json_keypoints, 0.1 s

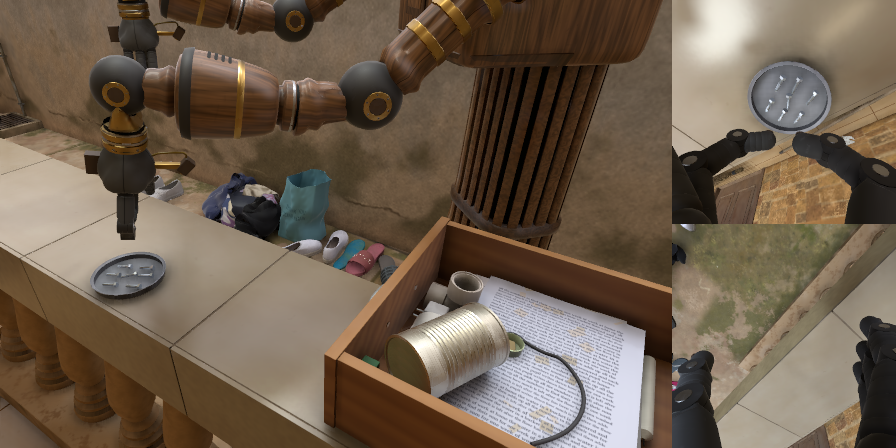R 699 -237 217, 0 0 -100, 0 100 0, 126, tips 0 -75 145, 23 74 147, 0 74 147, -23 74 147. L 704 181 101, 17 -8 -98, -3 100 -8, 13, tips 0 16 129, 23 -102 129, 0 -14 131, -23 -103 129. Camera 527 836 483, -21 -82 -53, -97 23 2
{"right": {"points": [699.0, -236.7, 337.1, 698.8, -309.8, 217.1, 698.9, -163.7, 217.1], "thumb": [0.0, -75.3, 145.1], "index": [23.0, 73.6, 146.7], "middle": [0.0, 73.6, 146.7], "ring": [-23.0, 73.6, 146.7]}, "left": {"points": [683.2, 189.7, 218.5, 703.4, 196.8, 99.3, 704.4, 164.2, 102.0], "thumb": [0.0, 16.2, 128.6], "index": [23.0, -102.5, 129.2], "middle": [0.0, -14.3, 130.5], "ring": [-23.0, -102.7, 128.9]}}

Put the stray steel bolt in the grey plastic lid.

{"done": true}
